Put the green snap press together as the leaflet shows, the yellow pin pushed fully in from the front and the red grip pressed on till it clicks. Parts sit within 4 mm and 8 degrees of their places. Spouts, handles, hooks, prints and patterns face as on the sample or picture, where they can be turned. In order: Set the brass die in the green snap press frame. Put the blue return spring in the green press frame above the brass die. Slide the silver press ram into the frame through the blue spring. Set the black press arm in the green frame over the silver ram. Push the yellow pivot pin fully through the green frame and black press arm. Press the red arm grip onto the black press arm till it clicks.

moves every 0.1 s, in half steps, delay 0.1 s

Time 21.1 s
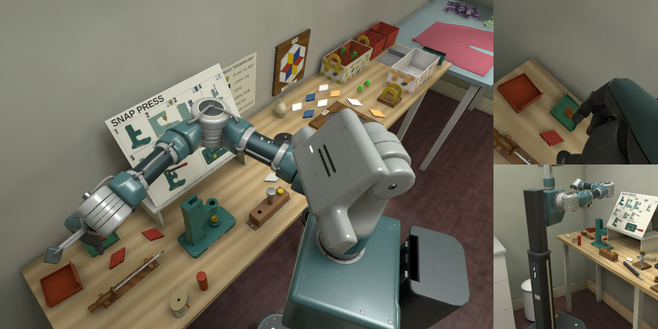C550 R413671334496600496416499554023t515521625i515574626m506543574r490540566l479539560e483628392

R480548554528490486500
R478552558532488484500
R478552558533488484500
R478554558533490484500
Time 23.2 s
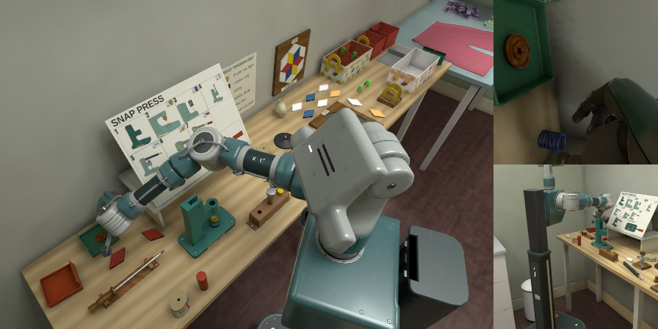C550 R400724395520578560405499532024t515520625i515575626m506543574r490540566l479539560e482650390

R509528519t500502500i500497500m500501500
R507522514t500504499i500496499
R506518511t500501500i500499500m500500501
R506516511t500504500i500496500
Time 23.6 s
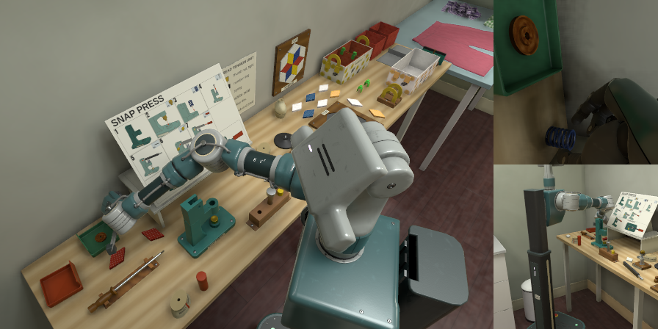C550 R401730399520578560405500533019t515523624i515571625m506544574r490540566l479539560e483653391

R506510507
Rt500503500i500496500
Rt500504500i500496500
Ri500496500
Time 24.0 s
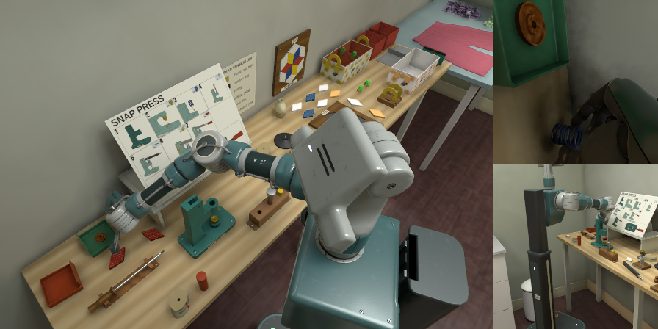C550 R402732401520578560405500533013t515527624i515567625m506543575r490540566l479539560e483654392

Rt500499500i499500500
Rt500504499i500496499m500500499
Rt501509497i502491497m500500497r500500498l500500497
Rt501513497i502488497r500500497l501500497
